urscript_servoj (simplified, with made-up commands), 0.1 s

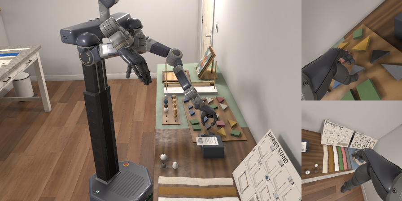R joints -8 107 63 75 -64 -101 -55, 545 -406 537, 3 0 -100, 100 -9 3, 96, tips 15 -12 123, 21 106 124, 4 106 125, -13 107 122, -28 104 102. L joints 10 64 -105 40 40 -54 90, 656 152 40, -1 0 -100, -86 -51 0, 37, tips 15 -21 125, 23 -72 125, 6 -73 125, -10 -40 66, -21 -39 60. Torso joints 756. Base. Camera 1213 -1321 1009, -49 74 -46, 84 54 -4
right: servoj([-0.1358, 1.8697, 1.1002, 1.3017, -1.1231, -1.7619, -0.9669])
right: rq_move(0)
right: set_thumb([0.015, -0.012, 0.123])
right: set_index([0.021, 0.106, 0.124])
right: set_middle([0.004, 0.106, 0.125])
right: set_ring([-0.013, 0.107, 0.122])
right: set_little([-0.028, 0.104, 0.102])
left: servoj([0.1760, 1.1213, -1.8268, 0.7066, 0.6941, -0.9392, 1.5780])
left: rq_move(157)
left: set_thumb([0.015, -0.021, 0.125])
left: set_index([0.023, -0.072, 0.125])
left: set_middle([0.006, -0.073, 0.125])
left: set_ring([-0.010, -0.040, 0.066])
left: set_little([-0.021, -0.039, 0.060])
set_torso([0.756])
set_base([0.000, 0.000, 0.0000])

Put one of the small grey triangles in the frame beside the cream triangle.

left: servoj([0.1586, 1.1027, -1.8227, 0.6668, 0.6870, -0.9146, 1.5768])
left: set_index([0.023, -0.073, 0.126])
left: set_ring([-0.010, -0.041, 0.066])
left: set_little([-0.021, -0.039, 0.059])
